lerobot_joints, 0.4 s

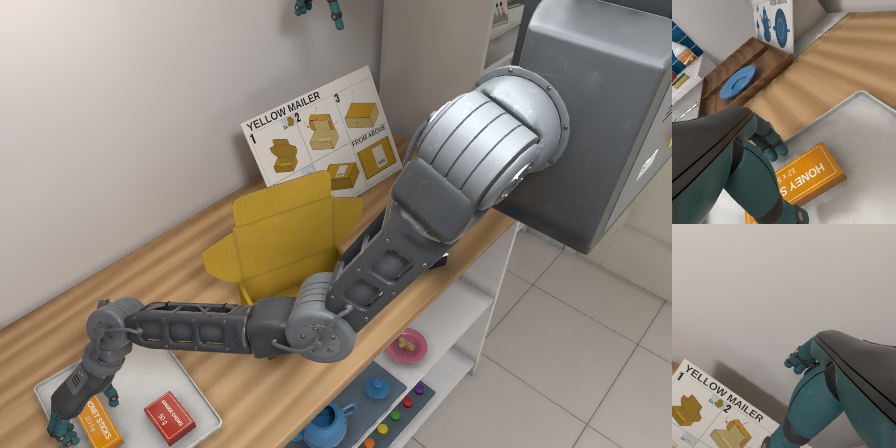R joints 81 29 -65 94 -129 91 -125, 624 -93 1345, 0 0 -100, 100 0 0, 96, tips 15 -12 123, 21 106 124, 4 106 125, -13 107 122. L joints 18 19 27 56 -24 -60 61, 467 662 894, 0 -1 -100, -11 -99 1, 65, tips 15 -6 125, 21 -85 125, 4 -86 126, -12 -86 122. Torso joints 661. Base. Camera -186 700 1794, 51 -53 -68, -72 -69 -1
{"right_j1.pos": 80.9, "right_j2.pos": 29.4, "right_j3.pos": -65.3, "right_j4.pos": 93.8, "right_j5.pos": -128.8, "right_j6.pos": 90.6, "right_j7.pos": -124.7, "right_grip.pos": 100, "right_thumb_x.pos": 14.9, "right_thumb_y.pos": -12.0, "right_thumb_z.pos": 123.1, "right_index_x.pos": 21.1, "right_index_y.pos": 105.6, "right_index_z.pos": 124.2, "right_middle_x.pos": 3.9, "right_middle_y.pos": 106.3, "right_middle_z.pos": 125.3, "right_ring_x.pos": -12.6, "right_ring_y.pos": 106.7, "right_ring_z.pos": 121.6, "left_j1.pos": 17.5, "left_j2.pos": 19.3, "left_j3.pos": 27.4, "left_j4.pos": 56.1, "left_j5.pos": -23.8, "left_j6.pos": -59.6, "left_j7.pos": 61.3, "left_grip.pos": 67, "left_thumb_x.pos": 14.9, "left_thumb_y.pos": -6.0, "left_thumb_z.pos": 124.6, "left_index_x.pos": 20.7, "left_index_y.pos": -84.8, "left_index_z.pos": 125.4, "left_middle_x.pos": 3.9, "left_middle_y.pos": -86.4, "left_middle_z.pos": 125.6, "left_ring_x.pos": -12.4, "left_ring_y.pos": -85.8, "left_ring_z.pos": 121.6, "t1.pos": 661.4, "forward.pos": 0.0, "left.pos": 0.0, "turn_left.pos": 0.0}

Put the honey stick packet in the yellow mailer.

{"right_j1.pos": 80.9, "right_j2.pos": 29.5, "right_j3.pos": -65.3, "right_j4.pos": 93.8, "right_j5.pos": -128.8, "right_j6.pos": 90.5, "right_j7.pos": -124.8, "right_grip.pos": 100, "right_thumb_x.pos": 14.9, "right_thumb_y.pos": -12.0, "right_thumb_z.pos": 123.1, "right_index_x.pos": 21.1, "right_index_y.pos": 105.6, "right_index_z.pos": 124.2, "right_middle_x.pos": 3.9, "right_middle_y.pos": 106.3, "right_middle_z.pos": 125.3, "right_ring_x.pos": -12.6, "right_ring_y.pos": 106.7, "right_ring_z.pos": 121.6, "left_j1.pos": 18.1, "left_j2.pos": 19.4, "left_j3.pos": 27.1, "left_j4.pos": 53.6, "left_j5.pos": -24.5, "left_j6.pos": -57.7, "left_j7.pos": 62.6, "left_grip.pos": 53, "left_thumb_x.pos": 14.9, "left_thumb_y.pos": -12.4, "left_thumb_z.pos": 124.5, "left_index_x.pos": 20.6, "left_index_y.pos": -76.7, "left_index_z.pos": 125.4, "left_middle_x.pos": 3.9, "left_middle_y.pos": -78.3, "left_middle_z.pos": 125.6, "left_ring_x.pos": -12.4, "left_ring_y.pos": -77.7, "left_ring_z.pos": 121.6, "t1.pos": 661.4, "forward.pos": -0.2, "left.pos": 0.0, "turn_left.pos": 0.0}
